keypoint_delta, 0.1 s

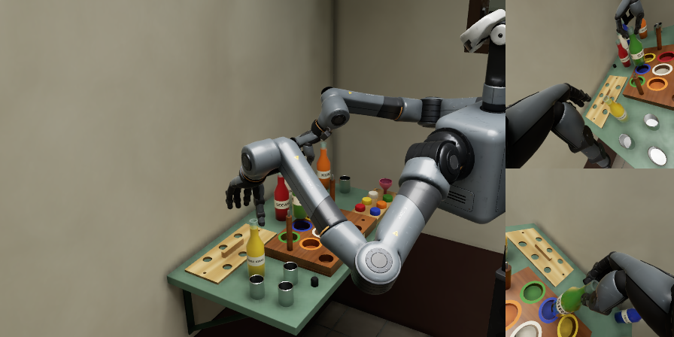R 111 728 1586, -2 100 1, -92 -2 40, 15, tips 17 33 123, 25 64 124, 6 64 124, -13 42 56. L -41 693 1260, 0 100 -1, 43 -1 -90, 96, tips 17 13 122, 29 -106 123, 6 -107 125, -18 -107 121. Base. Camera 960, -2 41 91, 100 5 0

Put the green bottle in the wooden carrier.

R479502456484500507511500494t503521492i499487496m500490496r500500501 L500499499501500501501500501 B500500500
